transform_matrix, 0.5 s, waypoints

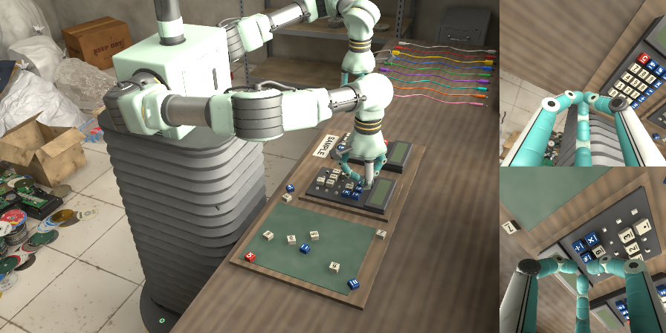R 547 -9 67, 0 0 -100, -47 88 0, 15, tips 0 -17 133, 13 7 132, -13 7 132. L 425 315 122, 0 0 -100, 88 -48 0, 0, tips 0 8 146, 7 -3 147, -7 -3 146. Base. Camera 769 -892 744, -43 70 -57, 88 47 -8
right matrix: -0.881 -0.472 -0.002 0.547 -0.472 0.881 0.000 -0.009 0.002 0.000 -1.000 0.067; gripper: 0.015; thumb: 0.000 -0.017 0.133; index: 0.013 0.007 0.132; middle: -0.013 0.007 0.132
left matrix: 0.477 0.879 -0.003 0.425 0.879 -0.477 0.004 0.315 0.002 -0.005 -1.000 0.122; gripper: 0.000; thumb: 0.000 0.008 0.146; index: 0.007 -0.003 0.147; middle: -0.007 -0.003 0.146
base: 0.000 0.000 0.000

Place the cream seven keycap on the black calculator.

right matrix: -0.263 -0.965 0.003 0.612 -0.965 0.263 -0.002 -0.103 0.001 -0.004 -1.000 0.046; gripper: 0.026; thumb: 0.000 -0.021 0.132; index: 0.018 0.011 0.133; middle: -0.018 0.011 0.132
left matrix: 0.477 0.879 -0.004 0.425 0.879 -0.477 0.004 0.315 0.002 -0.005 -1.000 0.122; gripper: 0.001; thumb: 0.000 0.005 0.145; index: 0.002 0.001 0.144; middle: -0.002 -0.001 0.144
